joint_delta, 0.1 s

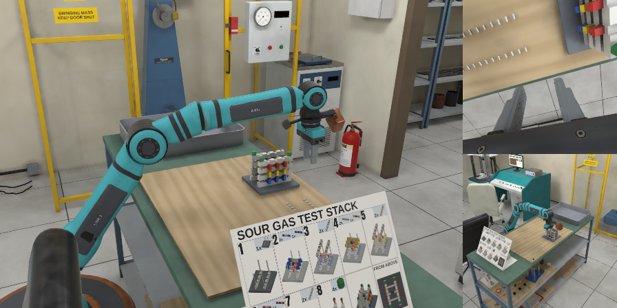R joints -37 30 53 0 94 -7, 770 537 164, 5 4 -100, -70 72 -1, 40. Base. Camera 1064 -829 758, -37 84 -39, 92 40 1

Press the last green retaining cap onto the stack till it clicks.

R544513492499467481500 B500500500
